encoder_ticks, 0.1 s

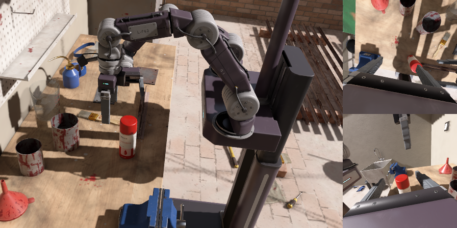R joints 1 64 80 73 90 -146, 450 54 1103, -22 96 -18, 97 22 0, 100. L joints 8 29 75 0 76 -8, 480 244 1179, 0 0 -100, 0 -100 0, 110. Torso joints 771. Camera 304 1121 1846, -2 -80 -60, -99 -6 11
2061,2772,2964,2874,3068,392,100,2137,2383,2898,2049,2911,1959,110,771

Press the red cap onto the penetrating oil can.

2079,2760,2953,2859,3088,410,100,2137,2383,2898,2048,2911,1959,110,771
